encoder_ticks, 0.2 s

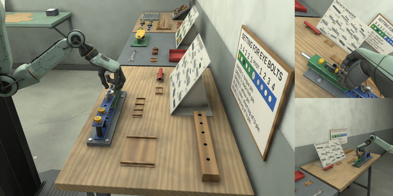R joints -25 -12 135 -12 -87 18, 442 139 113, 2 1 -100, 100 7 2, 32, tips 19 30 149, 31 82 150, 8 82 150, -13 48 79. Torso joints 740. Base. Camera 726 -834 626, -11 86 -50, 99 12 -1
1768,1913,3579,1910,1063,2248,32,19,30,149,31,82,150,8,82,150,-13,48,79,740,0,0,2048

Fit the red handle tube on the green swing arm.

1767,1930,3603,1909,1023,2240,33,19,30,149,31,83,150,8,83,150,-14,48,79,740,0,0,2048
